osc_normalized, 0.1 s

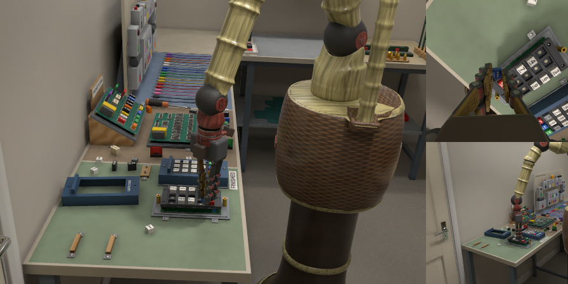R 394 357 93, 1 1 -100, 85 -53 0, 17. Base. Camera 284 1449 797, 8 -89 -44, -99 -11 5

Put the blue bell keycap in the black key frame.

[-0.007, -0.087, 0.000, -0.009, 0.007, 0.214, 0.88, 0.000, 0.000, 0.000]
